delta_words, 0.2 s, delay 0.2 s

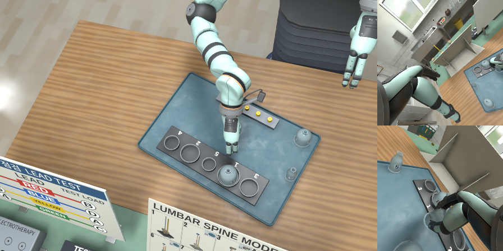R 18 1035 412, 0 100 0, -18 0 -98, 27, tips 13 18 104, 20 57 105, 6 59 105. L 261 688 442, 0 100 0, 27 0 96, 81, tips 13 10 103, 18 -89 104, 3 -90 105. Camera 1103, -10 90 42, 99 11 0

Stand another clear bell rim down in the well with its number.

R left 99 down 1 away 15 tipaway 0 close 15t501515497i499494499m500491497 L right 0
